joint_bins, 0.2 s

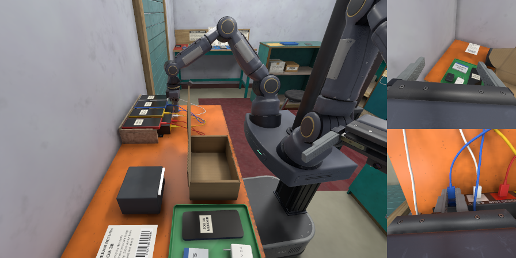R joints 5 37 1 83 -23 63 16, 520 -270 34, -5 1 -100, 14 99 0, 15. L joints 78 -29 2 127 81 54 66, 302 474 278, 91 25 -33, 25 -97 -5, 110. Torso joints 433. Base. Camera 549 621 487, -11 -83 -55, -99 14 -1

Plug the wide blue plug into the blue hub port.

128 131 128 123 128 130 127 1 128 128 128 128 128 128 128 255 128 128 128 128
